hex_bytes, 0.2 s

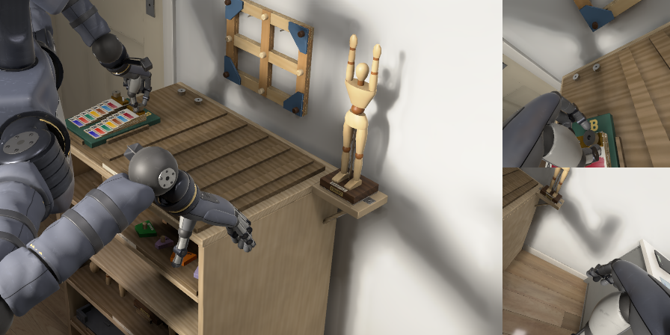R -40 852 1113, 0 100 0, 84 0 55, 96, tips 15 -12 123, 21 106 124, 4 106 125, -13 107 122, -28 104 102. L -255 1031 1964, 1 100 0, -47 0 -88, 15, tips 17 -26 125, 15 -66 125, 6 -45 64, -10 -42 57, -22 -41 51. Base. Camera 1109, 2 53 85, 100 -4 0

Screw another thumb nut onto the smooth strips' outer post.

8008008008008008000008008008008008008008008008008008008008008008007F38048048057F231ED9C80080080080080080080080E82C8017FF81780980C818800800800
